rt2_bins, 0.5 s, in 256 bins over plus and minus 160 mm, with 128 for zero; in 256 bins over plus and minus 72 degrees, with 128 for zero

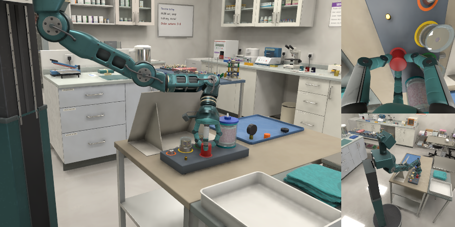R 603 146 82, 0 0 -100, -6 100 0, 32, tips 0 -24 152, 21 12 152, -22 13 152. Base. Camera 721 -968 508, -22 94 -26, 97 23 1

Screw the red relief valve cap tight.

0 128 128 128 128 128 130 188 128 113 133 147 139 136 109 139 136 128 128 128
